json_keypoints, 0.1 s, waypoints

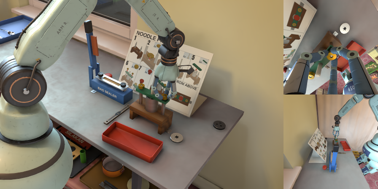R 439 -208 910, 0 0 -100, -99 -16 0, 18, tips 0 -15 145, 17 -2 144, -8 17 144. Base. Camera -400 -683 1586, 67 47 -58, 60 -80 5
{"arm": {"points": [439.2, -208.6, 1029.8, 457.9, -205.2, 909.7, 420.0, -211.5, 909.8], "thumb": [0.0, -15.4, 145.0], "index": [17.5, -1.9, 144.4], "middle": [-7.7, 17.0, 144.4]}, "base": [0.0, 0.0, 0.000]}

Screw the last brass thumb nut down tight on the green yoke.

{"arm": {"points": [438.1, -208.6, 1031.3, 449.6, -206.4, 911.2, 425.9, -210.1, 911.3], "thumb": [0.0, -10.5, 143.1], "index": [9.3, -2.7, 141.4], "middle": [-3.0, 8.7, 141.5]}, "base": [-0.3, -0.4, 0.000]}
